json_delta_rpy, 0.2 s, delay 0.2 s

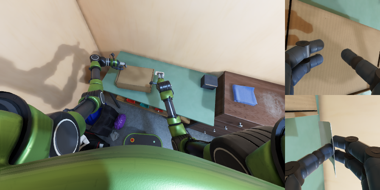R 633 -97 945, 95 3 -30, 31 -4 95, 0, tips 0 -5 144, 12 7 146, -12 6 146. L 709 215 934, 36 -51 -78, -6 -85 53, 24, tips 0 21 146, 12 -20 147, -12 -20 146. Base. Camera 96 5 1661, 43 3 -90, 7 -100 0

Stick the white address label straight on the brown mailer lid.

{"right": {"position": {"x": 6.5, "y": 56.2, "z": 0.2}, "rotation": {"roll": 0.2, "pitch": -0.1, "yaw": 0.2}}}
